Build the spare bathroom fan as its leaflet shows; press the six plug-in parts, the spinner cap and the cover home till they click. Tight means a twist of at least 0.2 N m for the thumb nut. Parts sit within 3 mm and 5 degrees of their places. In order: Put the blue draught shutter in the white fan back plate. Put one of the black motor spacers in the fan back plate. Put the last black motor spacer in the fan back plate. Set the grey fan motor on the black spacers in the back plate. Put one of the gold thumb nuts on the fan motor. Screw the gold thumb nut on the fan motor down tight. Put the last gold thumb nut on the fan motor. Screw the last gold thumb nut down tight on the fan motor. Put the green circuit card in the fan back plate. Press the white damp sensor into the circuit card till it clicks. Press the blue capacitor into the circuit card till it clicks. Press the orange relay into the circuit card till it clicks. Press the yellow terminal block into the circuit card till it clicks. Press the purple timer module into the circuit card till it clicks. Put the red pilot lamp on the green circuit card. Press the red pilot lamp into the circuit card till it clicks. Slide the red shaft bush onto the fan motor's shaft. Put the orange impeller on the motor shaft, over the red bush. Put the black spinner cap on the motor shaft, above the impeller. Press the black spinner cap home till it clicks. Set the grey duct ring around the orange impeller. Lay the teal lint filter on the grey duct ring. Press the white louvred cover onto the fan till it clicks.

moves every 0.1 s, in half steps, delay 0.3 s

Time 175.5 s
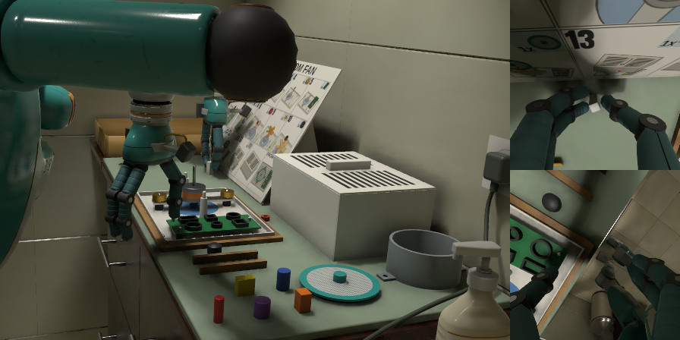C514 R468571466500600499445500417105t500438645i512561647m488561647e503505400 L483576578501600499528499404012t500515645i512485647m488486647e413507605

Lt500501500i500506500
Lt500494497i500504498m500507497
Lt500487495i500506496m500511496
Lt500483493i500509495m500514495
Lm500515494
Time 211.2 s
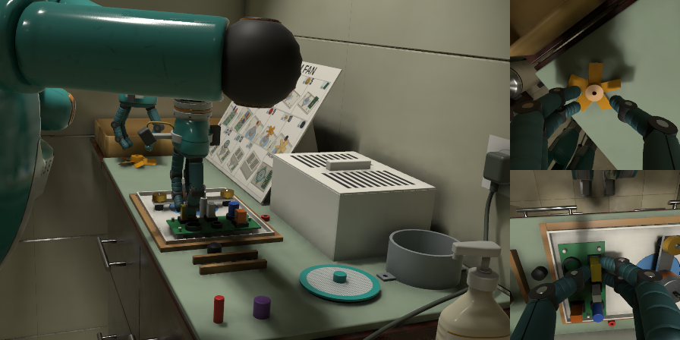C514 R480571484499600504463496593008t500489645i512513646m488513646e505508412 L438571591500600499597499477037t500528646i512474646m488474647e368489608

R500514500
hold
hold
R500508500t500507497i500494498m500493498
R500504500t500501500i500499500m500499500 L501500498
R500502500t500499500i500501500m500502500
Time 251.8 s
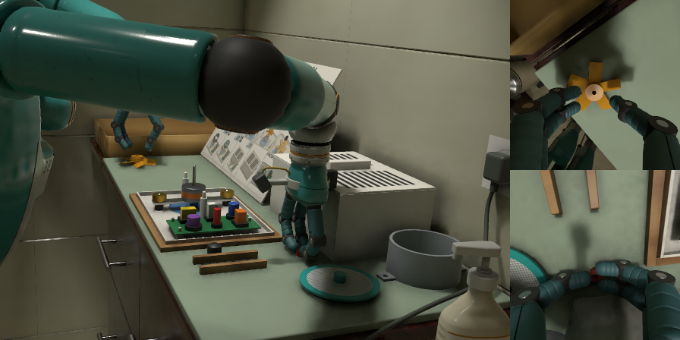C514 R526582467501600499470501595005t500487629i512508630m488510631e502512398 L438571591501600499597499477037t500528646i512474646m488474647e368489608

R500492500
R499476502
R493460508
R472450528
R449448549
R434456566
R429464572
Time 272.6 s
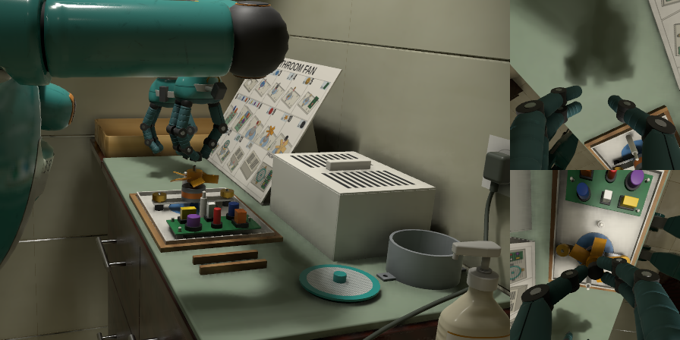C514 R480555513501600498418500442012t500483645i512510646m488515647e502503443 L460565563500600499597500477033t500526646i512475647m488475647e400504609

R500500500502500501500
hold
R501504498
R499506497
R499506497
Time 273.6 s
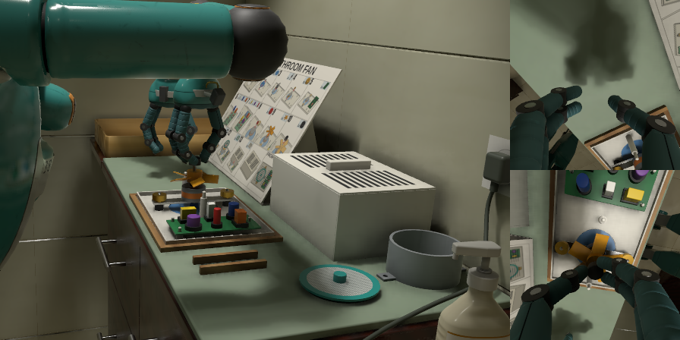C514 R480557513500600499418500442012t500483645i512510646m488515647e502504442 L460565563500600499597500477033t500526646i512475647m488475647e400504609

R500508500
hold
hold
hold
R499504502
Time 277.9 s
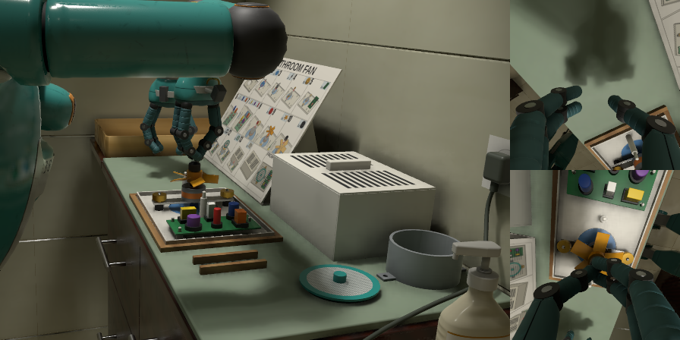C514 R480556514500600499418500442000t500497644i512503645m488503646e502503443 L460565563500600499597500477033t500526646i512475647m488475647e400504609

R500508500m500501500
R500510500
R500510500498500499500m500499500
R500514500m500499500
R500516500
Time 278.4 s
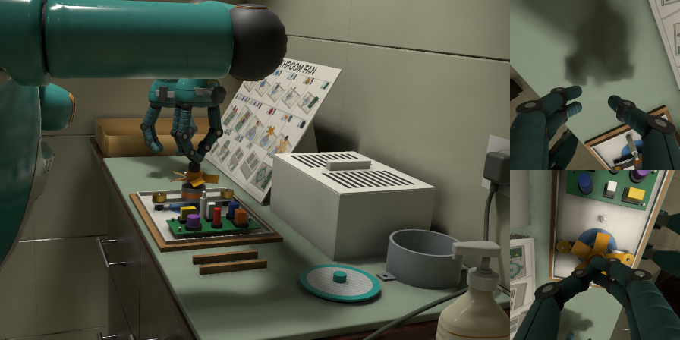C514 R480556514501600499418500442000t500495644i512503646m488503646e502504443 L460565563500600499597499477033t500526646i512475647m488475647e400504609

R500518500
R502520501
R503520499t500507497i500497499m500496499
R502500501t500504498i500499500m500499500
Rm500498500
Rt500504499i500498500
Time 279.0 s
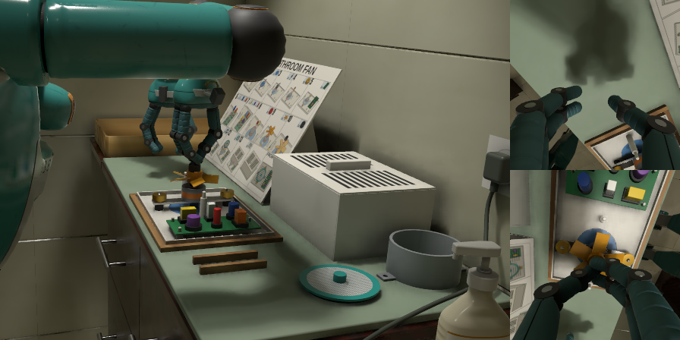C514 R480557514501600499418500442000t500495645i512502645m488502645e502504443 L459565563500600499597500477033t500526646i512475647m488475647e400504609

Rt500505498i500497499m500497499
Rm500496499
Rt500506497i500496498m500496498
R501500498500502500500
R512488491500510500500t500490503i500512503m500512503
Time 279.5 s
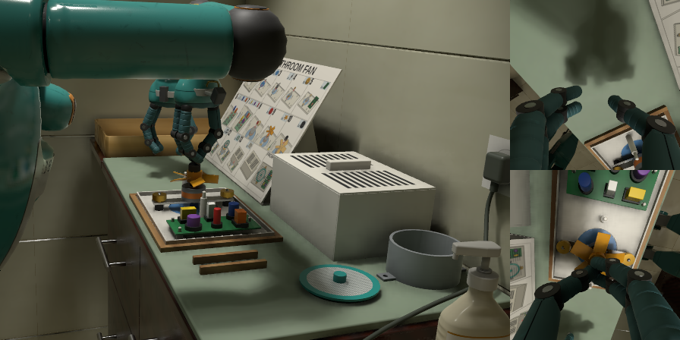C514 R480557514501600499418500442000t500496644i512502645m488502646e502504444 L460565563500600499597499477033t500526646i512475647m488475647e400504609

R526474483500520500500t500460506i500535506m500535506
R551472467502538501500t500441502i500561501m500561501
R573476454500556500500t500448498i500552499
R583480448499564502500t500468495i500536495m500536495
R584480447499568502500
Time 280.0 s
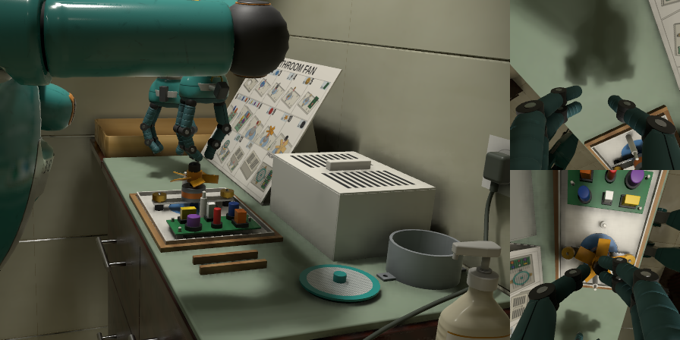C514 R486553510501600499410500456050t500464650i512531651m488531651e503502438 L460565563500600499597499477033t500526646i512475647m488475647e400504609

R581482447500566500500i500506498
R584480447500566500500e501482445
R584480447500566500500
R583480448500566500500
R584482447498566499500 L500502500
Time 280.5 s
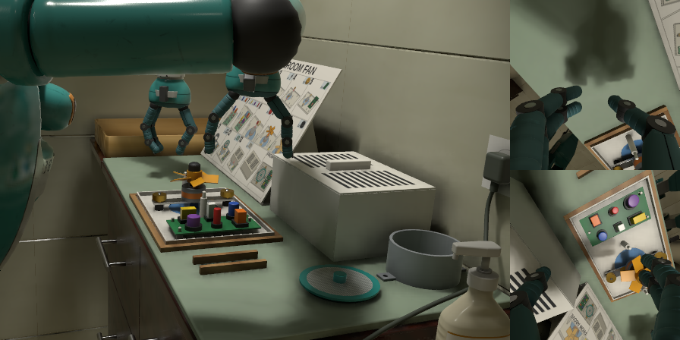C514 R508547496499600500401499516117t500433646i512566647m488566647e505499422 L460565563500600499597499477033t500526646i512475647m488475647e400504609

R584480447499566497500
R581482447501566498500
R581486447500566500500
R582494446498566499500e498490487
R584498447498566499500e498490492
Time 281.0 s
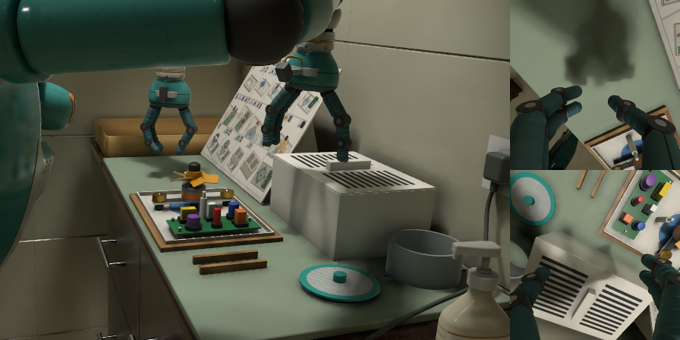C514 R532541480500600501433499575117t500432645i512566646m488567647e504496413 L460565563500600499597499477033t500526646i512475647m488475647e400504609

R584504447498566499500
R584510447499566497500
R584518447499566497500
R581526447500564500500
R574538452500560500500
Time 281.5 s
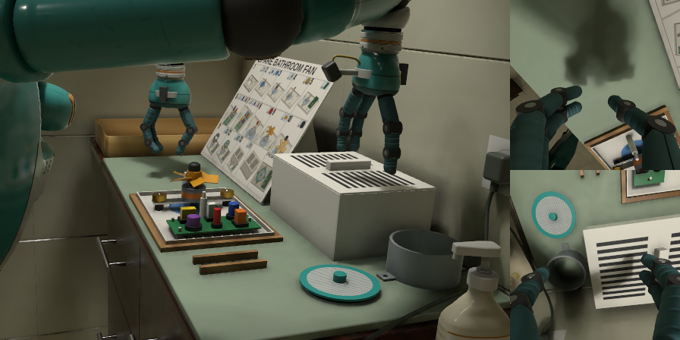C514 R555542466500600500489500599117t500432645i512566646m488567647e504495412 L460565563500600499597500477033t500526646i512475647m488475647e400504609

R562546460498550499500
R540548475498532499500
R517542491499512497500
R503524499
R500508500
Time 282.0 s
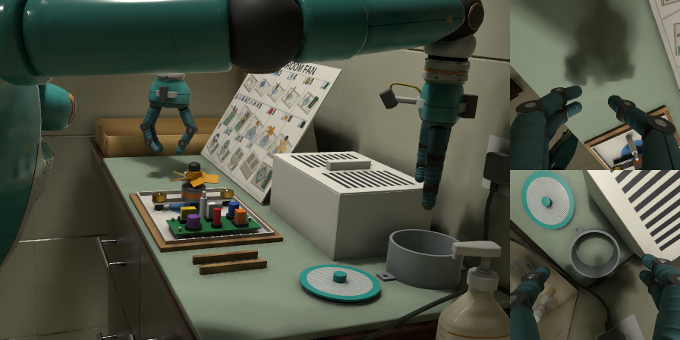C514 R570552456499600500531500595117t500432645i512566646m488567647e505500420 L460565563500600499597500477033t500526646i512475647m488475647e400504609

hold
hold
R498524503500500500500
R496548502
R496566502
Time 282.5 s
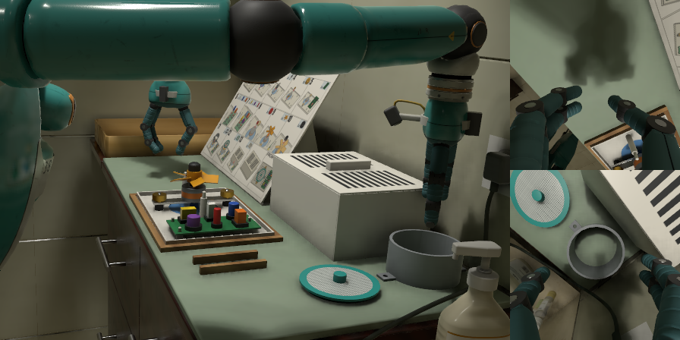C514 R570555456500600500532500595117t500432645i512566646m488567647e505502419 L460565563500600499597500477033t500526646i512475647m488475647e400504609

R499566502e500526500
R499558502
R500540500
R498524499
hold
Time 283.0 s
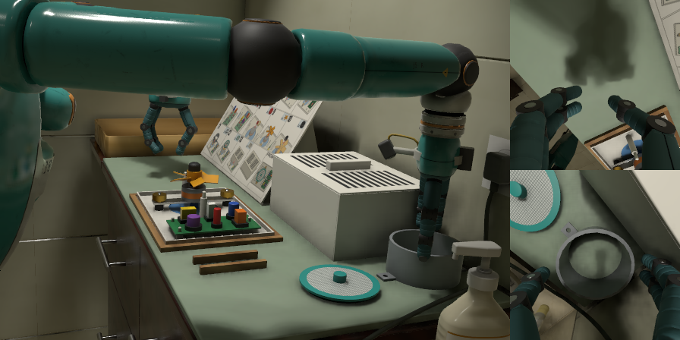C514 R570571457500600500532500595117t500432645i512566646m488567647e505509419 L460565563500600499597500477033t500526646i512475647m488475647e400504609

hold
Rt500506500i500495500m500496500
Rt500507500m500495500
Ri500495500m500495500
Ri500495500m500495500
Ri500495500m500495500
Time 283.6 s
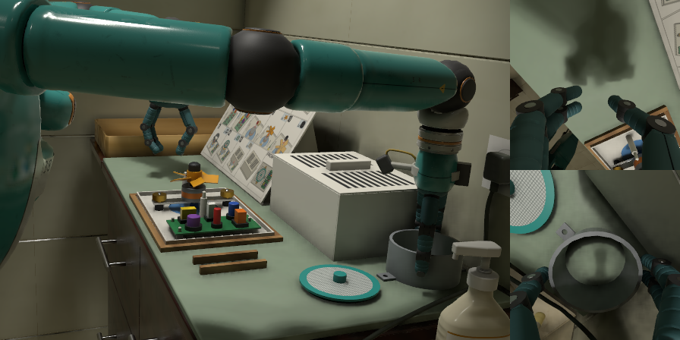C514 R569573456500600500532500595108t500438646i512562647m488563647e505510419 L460565563500600499597500477033t500526646i512475647m488475647e400504609

Rt500501500i500495500m500495500
Rt500502500i500495500m500495500
Rt500499500i500499500m500499500
Rt500506501i500495501m500495501
Rt500513502i500491501m500491501
R500496500t500518501i500487501m500487501
R502474501t500517501
R502446501t500518501i500485501m500485501
R500418500
R500400500
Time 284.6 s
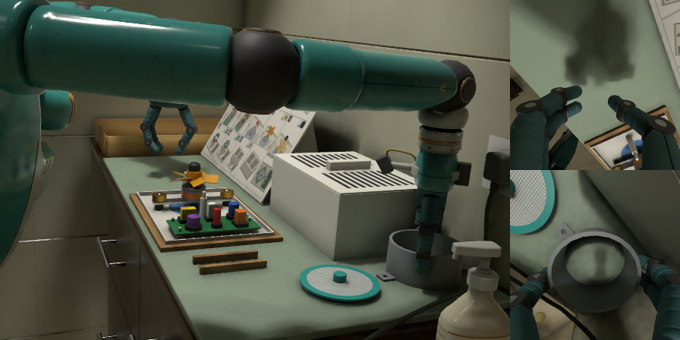C514 R570571456500600500532500595099t500441646i512556647m488557647e505509419 L460565563500600499597500477033t500526646i512475647m488475647e400504609

R500392500
R495392504500498500500
R475406516499488502500
R454426529499478502500e494458483
R437458542500468500500
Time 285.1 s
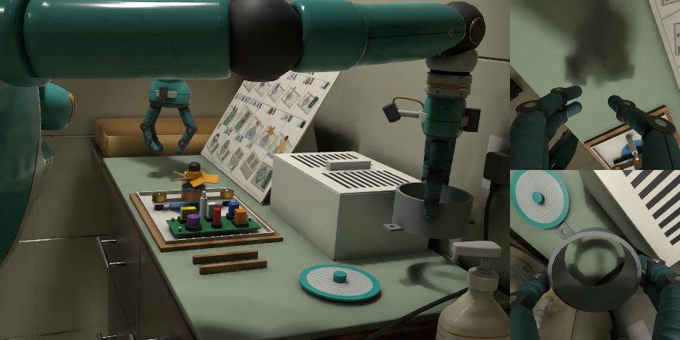C514 R569545457500600500531500595099t500441646i512556647m488556647e505497420 L460565563500600499597500477033t500526646i512475647m488475647e400504609

R427488546500464500500
R424504548499462502500
R424506548501462503500
R424506548502462501500
R421506549502462501500
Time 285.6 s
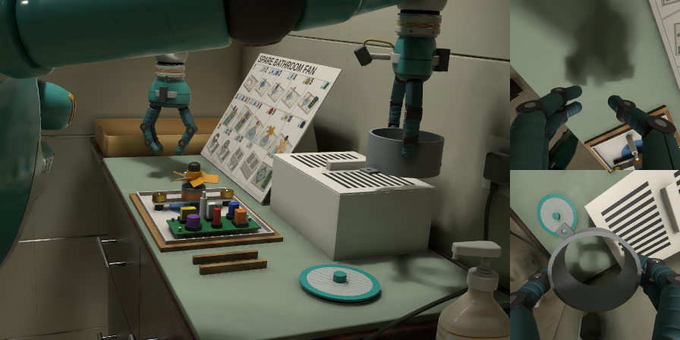C514 R553535467501600499503501600099t500441646i512556647m488556647e504492413 L460565563500600499597500477033t500526646i512475647m488475647e400504609

R421506549499462502500e500498504
R424506548499462502500
R425504549501462503500
R424504548502462501500
R424506548500462500500
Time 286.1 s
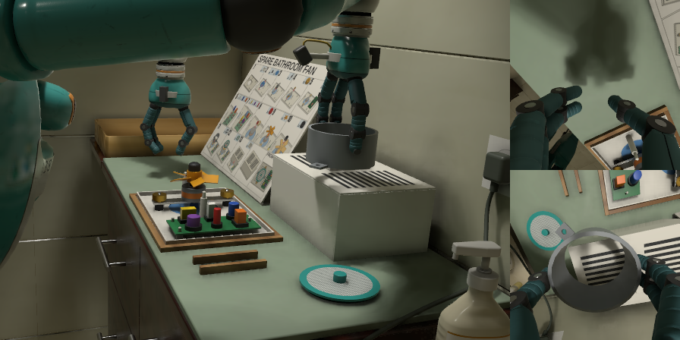C514 R532537480501600499468501595099t500441646i512556647m488556647e504493413 L460565563500600499597500477033t500526646i512475647m488475647e400504609

R424506548500462500500
R423506550501462503500
R424504548501462503500e499498541
R424504548500460500500e497496545
R424504548500462500500e497498549
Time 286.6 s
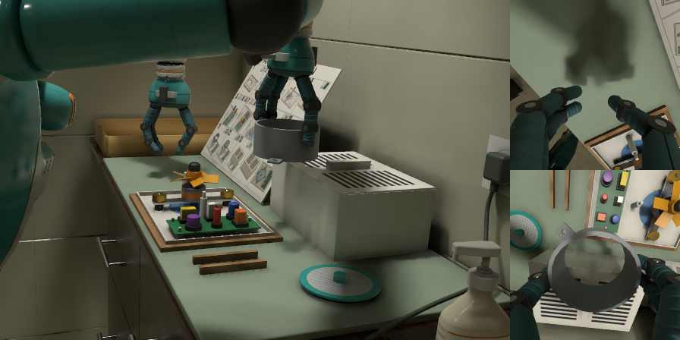C514 R514539492501600499440501580099t500441646i512556647m488556647e504494420 L460565563500600499597500477033t500526646i512475647m488475647e400504609

R422508547500462500500
R424508548500462500500
R426512548502462501500
R431528543502466501500
R450552531500476500500
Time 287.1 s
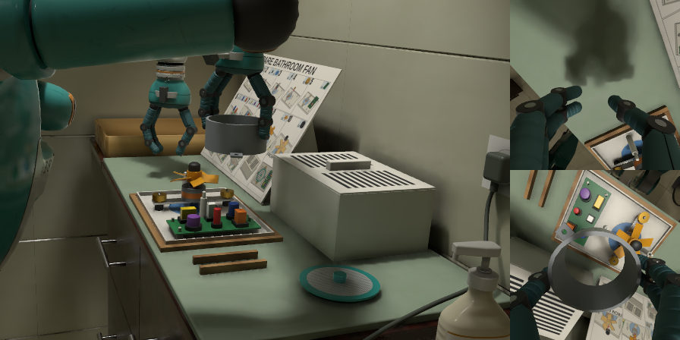C514 R491540506501600499414501551099t500441646i512556647m488556647e503494434 L460565563500600499597500477033t500526646i512475647m488475647e400504609

R469566517500486500500
R486564508
R496550502
R500528500
hold
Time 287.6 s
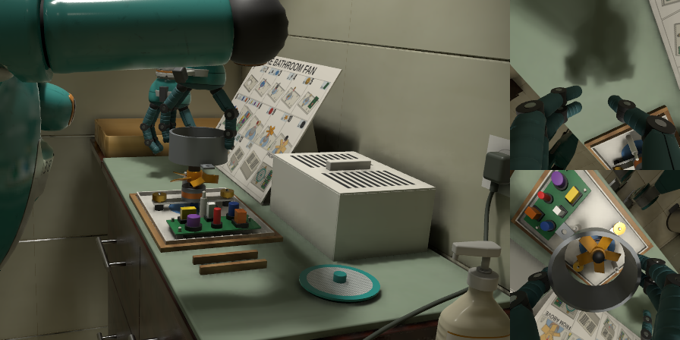C514 R480554513501600499406501533099t500441646i512556647m488556647e502502443 L460565563500600499597500477033t500526646i512475647m488475647e400504609

hold
hold
R501500498500498500500
R499504497
R498506499
R498508499
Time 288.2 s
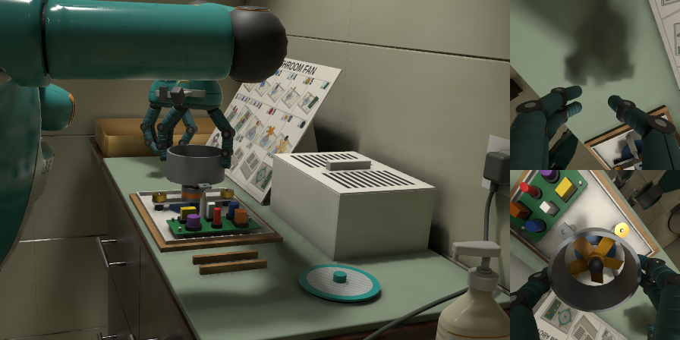C514 R480557513501600500405501533099t500441646i512556647m488556647e502504443 L460565563500600499597500477033t500526646i512475647m488475647e400504609

R500510500
R500510500e499500497
R500510500e499500497
R500510500e501502498
R498512499
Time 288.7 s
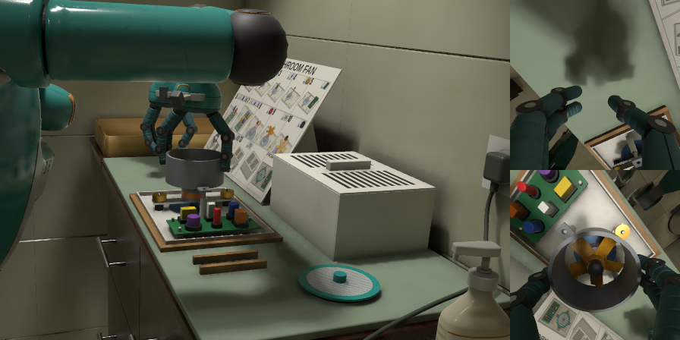C514 R480559513501600500405501532099t500441646i512556647m488556647e502505442 L460565563500600499597500477033t500526646i512475647m488475647e400504609

R500510500
R500506500
hold
R500500500
hold
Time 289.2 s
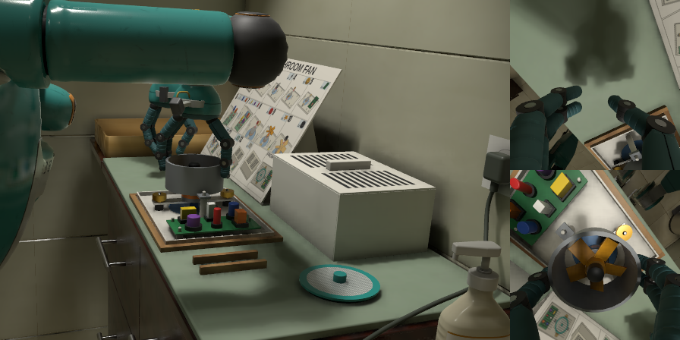C514 R480562513501600500405501532099t500441646i512556647m488556647e502506442 L460565563500600499597499477033t500526646i512475647m488475647e400504609

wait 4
Rt500510501i500491501m500491501
Rt500502500i500499500m500499500
Rt500499500i500501500m500501500
Rt500498500i500503500m500503500
Rt500497500i500504500m500504500
R500496500t500494500i500507500m500506500
R500480500t500494500i500508500m500507500
R500464500
R500458500i500503500
R500464500
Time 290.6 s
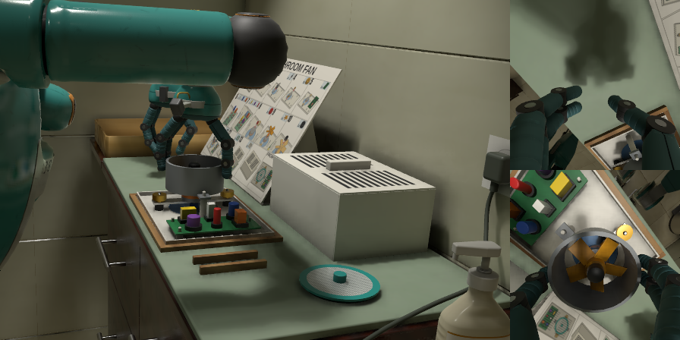C514 R480560513501600500405501532113t500434645i512564647m488563647e502505442 L460565563500600499597500477033t500526646i512475647m488475647e400504609

R500478500
hold
hold
hold
R502484485t500509500i500492500m500492500
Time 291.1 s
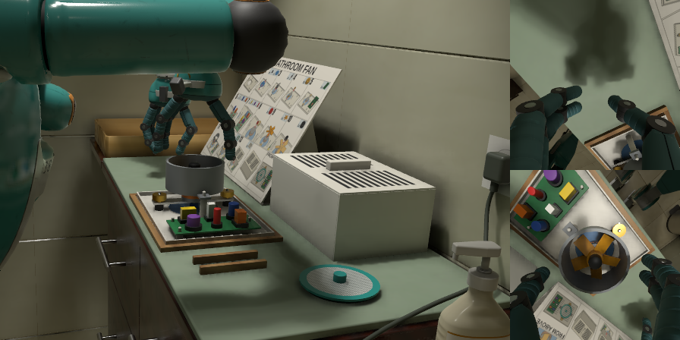C514 R479553513501600500405501532118t500432645i512567647m488566647e502501442 L460565563500600499597500477033t500526646i512475647m488475647e400504609

R506468466t500513500i500488500m500488500
R509462436i500488500m500488500
R514468411501500503500t500507500i500488500m500488500
R526478399t500504500i500488500m500488500
R537490399t500504500i500488500m500488500e502492393
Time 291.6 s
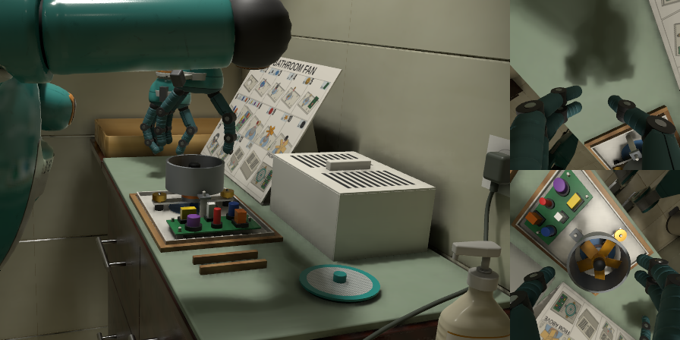C514 R481547503501600500405501532095t500444645i512555647m488555647e504499435 L460565563500600499597499477033t500526646i512475647m488475647e400504609

R551504407t500506500i500488500m500488500e496496394
R562518416t500508500i500488500m500488500
R570532423t500509500i500488500m500488500
R575534430t500509500i500488500m500488500
R577540434t500509500i500488500m500488500
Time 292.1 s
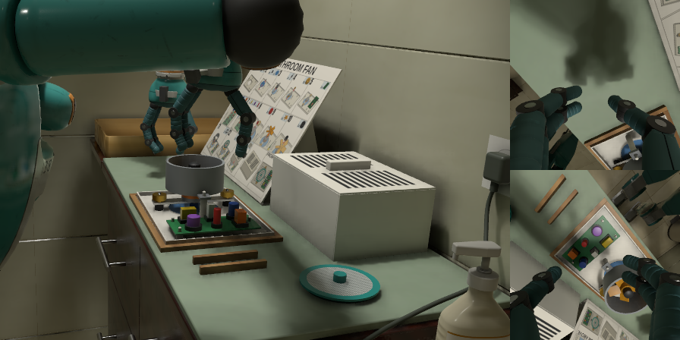C514 R492547480499600500405499532073t500450646i512540647m488540647e504498407 L460566563500600499597500477033t500526646i512475647m488475647e400504609

R579542435t500511500i500488500m500488500
R579544435t500512500i500495500m500495500
R576544435t500512500i500495500m500495500
R576544435499500497500t500512500i500497500e483504462
R579542435t500502499m500497499
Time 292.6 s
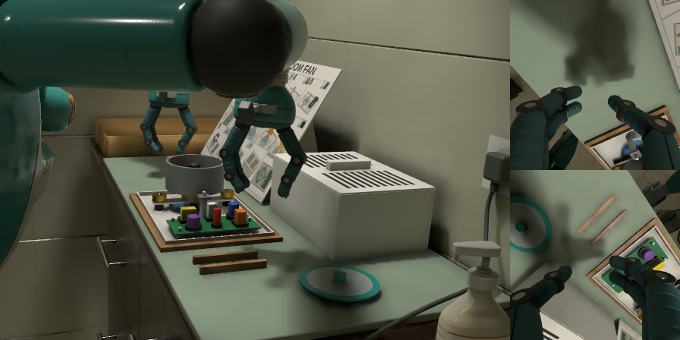C514 R512557462499600500405499532042t500465646i512524647m488523647e499503389 L460565563500600499597499477033t500526646i512475647m488475647e400504609

R578540436t500506498i500493498m500493498
R572540440t500502500i500499500m500499500
R557532452t500508499i500496499m500496500
R540522467t500511497i500494498m500494498
R519510483t500500501i500501500m500501500
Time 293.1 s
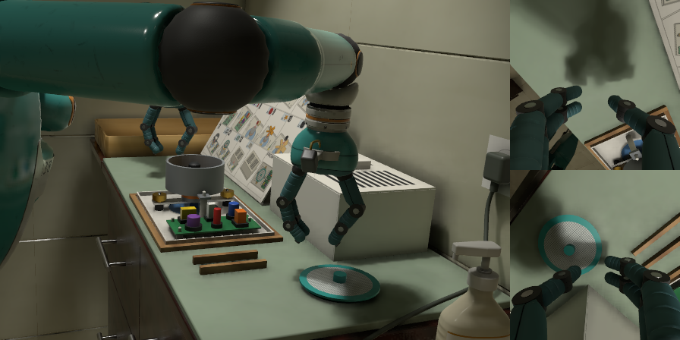C514 R532568445499600500405499532025t500476645i512518646m488518646e495506381 L460565563500600499597500477033t500526646i512475647m488475647e400504609

Rt500498501i500504501m500504501
hold
hold
R499514502
R498526503
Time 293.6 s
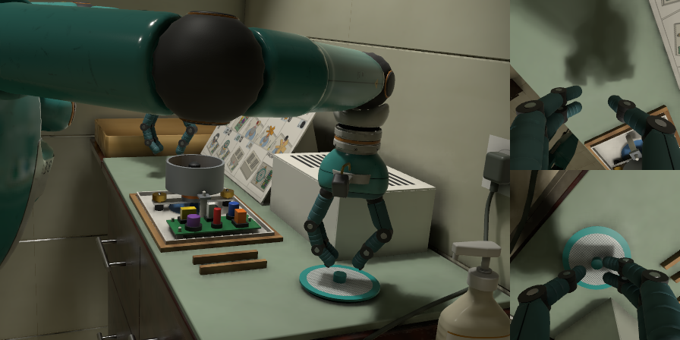C514 R538571441500600500405500532024t500479645i512520646m488520646e495507380 L460565563500600499597500477033t500526646i512475647m488475647e400504609

R499532502
R500524500
R500514500
hold
hold
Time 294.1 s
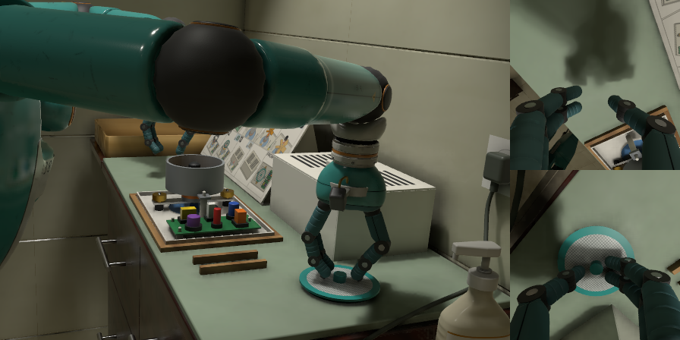C514 R538577441500600500405500532025t500479645i512520646m488520647e495510380 L460565563500600499597500477033t500526646i512475647m488475647e400504609

hold
Rt500504500i500496500m500495500
hold
Ri500496500
Rt500504500i500496500m500495500
Ri500496500m500495500
Rt500504500i500496500
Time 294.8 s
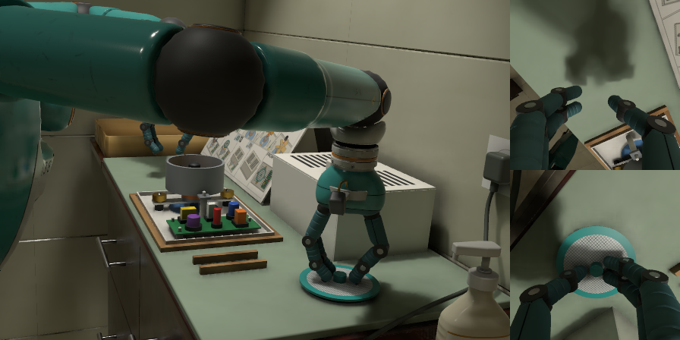C514 R538577441500600500405500532018t500482645i512517646m488516646e495510380 L460565563500600499597500477033t500526646i512475647m488475647e400504609

Rt500504500i500496500m500495500
Ri500496500m500500501
Rt500499500i500495500
Rt500502499i500499499m500498499
Rt500505498i500497498m500495498
Rt500509496i500495497m500493497
Ri500495498
hold
Rt500507498
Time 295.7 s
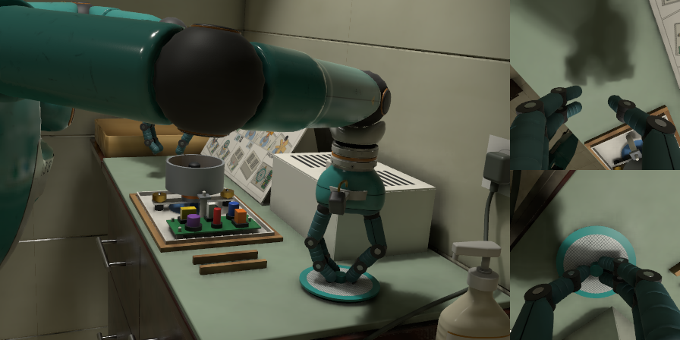C514 R538577441500600500405500532008t500486644i512512646m488511646e495510380 L460565563500600499597500477033t500526646i512475647m488475647e400504609

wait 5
R494492503
R488476509
R473460523
R450454543
R433456556e507480516
R428458560e513480526
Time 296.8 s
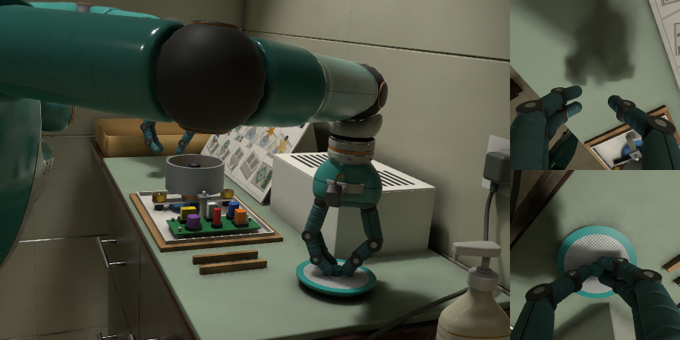C514 R535572443500600500405500532008t500487645i512512646m488511646e495508380 L460565563500600499597500477033t500526646i512475647m488475647e400504609

R428456560
R428458560499502502500
R428454560
R428458560
R429458559
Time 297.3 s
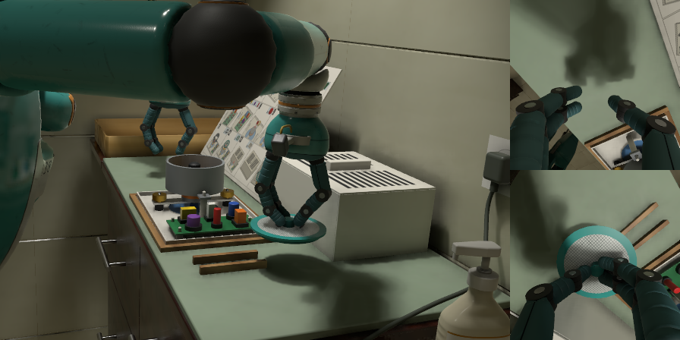C514 R516560459500600500406501533008t500487645i512512646m488511646e498504387 L460565563500600499597500477033t500526646i512475647m488475647e400504609

R428456560
R429458563 L500500500
R433462565e515478573
R436470571
R442478580
